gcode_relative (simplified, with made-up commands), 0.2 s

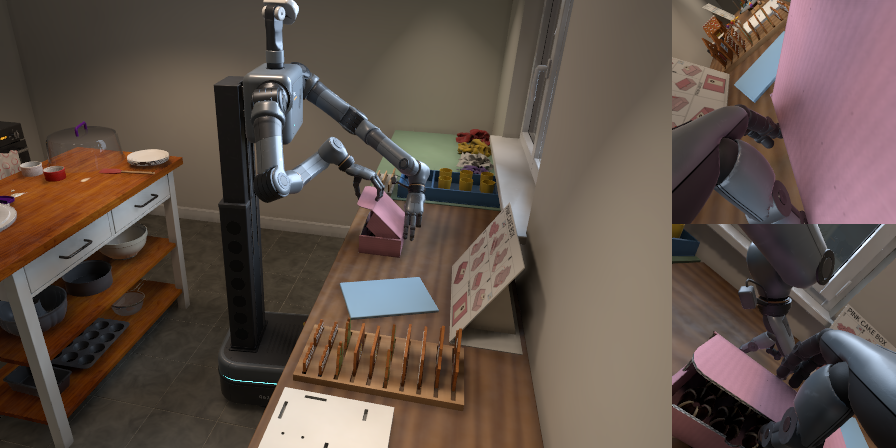R 414 -123 178, 20 -4 -98, 97 -13 20, 53, tips 17 11 124, 27 82 125, 6 80 125, -16 80 121. L 568 -133 57, -1 0 -100, 3 100 0, 96, tips 17 13 122, 29 -106 123, 6 -107 125, -13 -40 67. Base. Camera 449 -1839 891, -8 90 -44, 99 10 2

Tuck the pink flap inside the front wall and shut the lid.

T1 G91 G1 X0.1 Y0.0 Z0.4 A0.0 B0.2 C0.1 S50.0
T1 M100 (thumb) 0.1 1.8 0.0
T1 M100 (index) -0.4 -0.9 -0.2
T2 G91 G1 X0.0 Y0.0 Z0.0 A0.0 B0.0 C0.0 S95.6
